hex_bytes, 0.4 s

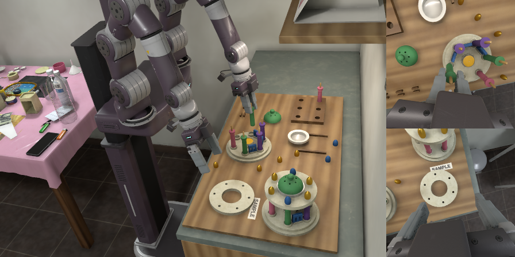R -54 747 865, 30 92 -26, -38 -13 -92, 94. L 103 788 1178, 16 98 -14, -67 1 -74, 22. Base. Camera 944, -8 58 81, 99 14 0

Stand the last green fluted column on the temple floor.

8028008028008008000007A782495F800800800D50800800800
